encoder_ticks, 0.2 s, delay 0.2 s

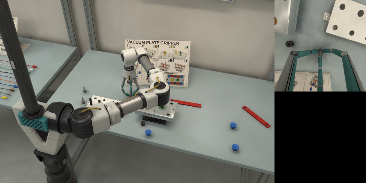R joints 93 48 -90 86 -91 89 142, 584 -223 30, -1 -1 -100, 23 97 -1, 22, tips 0 -17 199, 15 9 199, -15 8 199. Torso joints 305. Base. Camera -611 -688 1246, 69 24 -68, 31 -95 -2
3101,2589,1020,3027,1009,3060,3663,22,0,-17,199,15,9,199,-15,8,199,305,0,0,2048

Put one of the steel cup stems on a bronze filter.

3098,2592,1020,3030,1007,3052,3663,9,0,-9,199,9,6,199,-10,5,199,305,0,0,2048
